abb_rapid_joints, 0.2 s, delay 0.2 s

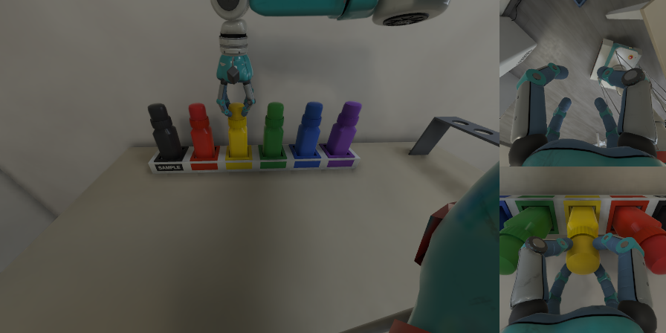R joints 62 55 -59 91 74 -89 37, 515 -300 182, 9 -6 -99, 98 16 8, 40, tips 0 -26 121, 26 0 121, 0 28 122, -28 0 122. L joints 30 113 -40 132 -78 70 5, 278 440 249, -3 0 -100, 86 -51 -2, 54, tips 0 34 123, 34 0 123, 0 -33 123, -34 0 123. Torso joints 490. Base. Head -38 38. Camera 143 -53 336, 62 -49 -62, -62 -79 0
T_ROB_R: MoveAbsJ [62.1,55.2,-59.0,91.4,73.9,-88.6,37.2], vmax, fine, tool0;
T_ROB_R: g_MoveTo 40.4;
T_ROB_R: Set_thumb [0.0,-26.0,121.2];
T_ROB_R: Set_index [26.4,0.0,121.4];
T_ROB_R: Set_middle [0.0,27.9,122.0];
T_ROB_R: Set_ring [-27.5,0.0,122.0];
T_ROB_L: MoveAbsJ [30.5,112.7,-40.1,132.4,-78.2,69.8,5.0], vmax, fine, tool0;
T_ROB_L: g_MoveTo 53.7;
T_ROB_L: Set_thumb [0.0,33.7,122.8];
T_ROB_L: Set_index [33.6,0.0,122.8];
T_ROB_L: Set_middle [0.0,-33.4,123.1];
T_ROB_L: Set_ring [-33.9,0.0,123.2];
Set_torso [489.7];
Set_base [0.0,0.0,0.0];
Set_head [-38.0,38.0];

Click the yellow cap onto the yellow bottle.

T_ROB_R: MoveAbsJ [63.2,56.0,-58.1,92.4,75.2,-90.3,37.6], vmax, fine, tool0;
T_ROB_R: g_MoveTo 45.6;
T_ROB_R: Set_thumb [0.0,-29.3,121.2];
T_ROB_R: Set_index [29.2,0.0,121.3];
T_ROB_R: Set_middle [0.0,30.9,122.1];
T_ROB_R: Set_ring [-29.9,0.0,122.0];
T_ROB_L: MoveAbsJ [30.5,112.8,-40.2,132.4,-78.2,69.7,5.0], vmax, fine, tool0;
T_ROB_L: Set_thumb [0.0,34.6,122.6];
T_ROB_L: Set_index [33.5,0.0,122.9];
T_ROB_L: Set_middle [0.0,-33.3,123.2];
T_ROB_L: Set_ring [-33.8,0.0,123.2];
Set_head [-37.9,38.0];
